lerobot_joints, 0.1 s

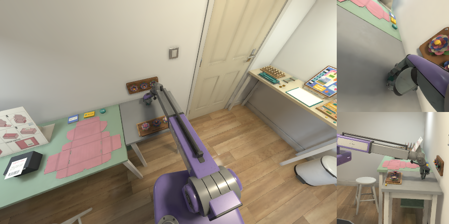R joints -10 81 289 36 -68 -75, 814 240 20, 0 0 -100, 26 97 0, 9, tips 15 35 122, 24 60 122, 6 59 122, -8 30 72, -17 31 64. Torso joints 641. Base. Camera 33 160 816, 63 -10 -77, -15 -99 0
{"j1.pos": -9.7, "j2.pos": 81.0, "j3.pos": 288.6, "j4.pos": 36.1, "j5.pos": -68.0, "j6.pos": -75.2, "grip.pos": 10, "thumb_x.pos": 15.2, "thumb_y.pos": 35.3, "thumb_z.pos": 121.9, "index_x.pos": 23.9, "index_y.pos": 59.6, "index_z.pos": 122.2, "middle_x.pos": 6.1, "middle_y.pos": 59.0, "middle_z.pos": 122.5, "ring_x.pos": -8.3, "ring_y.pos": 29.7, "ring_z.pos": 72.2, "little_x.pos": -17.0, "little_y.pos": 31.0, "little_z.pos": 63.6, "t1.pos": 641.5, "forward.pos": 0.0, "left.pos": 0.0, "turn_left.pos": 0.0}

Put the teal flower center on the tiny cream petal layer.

{"j1.pos": -9.5, "j2.pos": 82.8, "j3.pos": 281.1, "j4.pos": 35.8, "j5.pos": -69.5, "j6.pos": -74.2, "grip.pos": 0, "thumb_x.pos": 15.4, "thumb_y.pos": 40.3, "thumb_z.pos": 120.3, "index_x.pos": 23.3, "index_y.pos": 56.7, "index_z.pos": 121.5, "middle_x.pos": 6.0, "middle_y.pos": 55.7, "middle_z.pos": 121.0, "ring_x.pos": -8.3, "ring_y.pos": 29.0, "ring_z.pos": 69.1, "little_x.pos": -16.1, "little_y.pos": 30.9, "little_z.pos": 61.5, "t1.pos": 641.5, "forward.pos": 0.0, "left.pos": 0.0, "turn_left.pos": 0.0}
